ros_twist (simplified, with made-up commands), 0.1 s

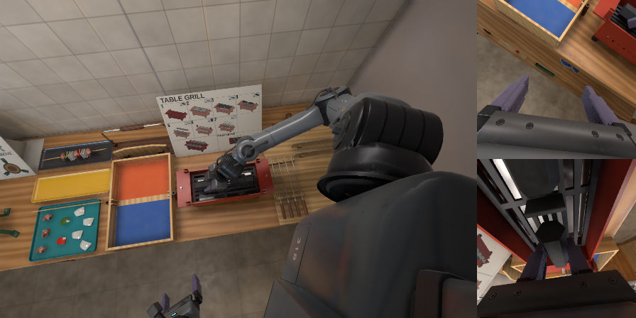R 372 -203 107, 43 26 -87, -50 87 1, 37. L 295 149 181, 40 -37 -84, -61 -79 6, 94. Base. Head -69 69. Camera 180 -52 933, 13 -34 -93, -93 -36 0

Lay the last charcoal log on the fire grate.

right_twist: {linear: {x: 0.001, y: -0.002, z: -0.049}, angular: {x: 0.00, y: 0.00, z: 0.00}}
right_gripper: {position: 0.027}
left_twist: {linear: {x: 0.000, y: 0.000, z: 0.000}, angular: {x: 0.00, y: 0.00, z: 0.00}}
left_gripper: {position: 0.094}
cmd_vel: {linear: {x: 0.000, y: 0.000}, angular: {z: 0.00}}
head: {pan: 0.00, tilt: 0.00}
